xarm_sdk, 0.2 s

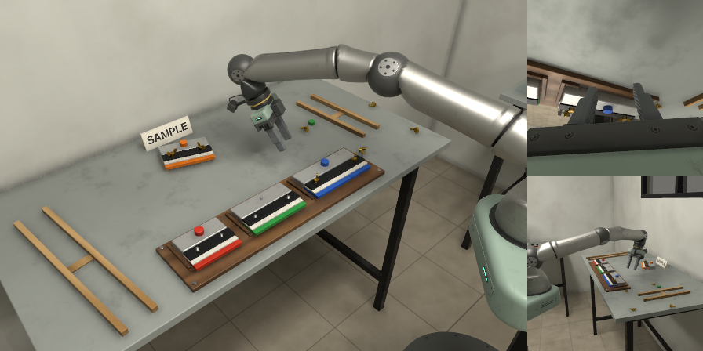R 606 -239 73, -50 6 -86, -11 -99 -1, 48. Camera 481 813 768, 13 -78 -61, -99 -17 0
arm.set_servo_cartesian([605.6, -239.4, 73.3, -179.5, 30.5, -6.3])
arm.set_gripper_position(373)

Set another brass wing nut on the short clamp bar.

arm.set_servo_cartesian([593.3, -291.3, 74.8, -180.2, 34.9, 10.9])
